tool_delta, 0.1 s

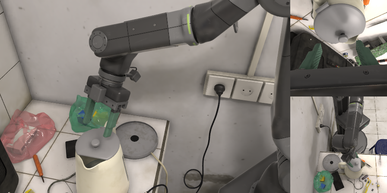R -118 521 506, -30 88 -37, 78 0 -63, 67. Camera 789, 1 64 77, 100 -2 0

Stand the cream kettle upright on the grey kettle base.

R500505524496500493500
